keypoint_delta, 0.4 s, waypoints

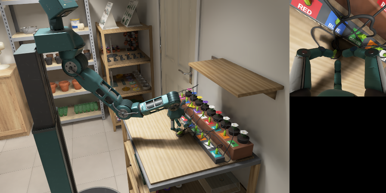R 172 751 1140, 32 95 2, 27 -8 -96, 27, tips 0 -22 136, 19 11 136, -18 11 137. Base. Camera 808, -2 43 90, 100 5 0

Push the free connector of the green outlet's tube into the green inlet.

R510530501501499507504499498t500500500i500499500m500500500
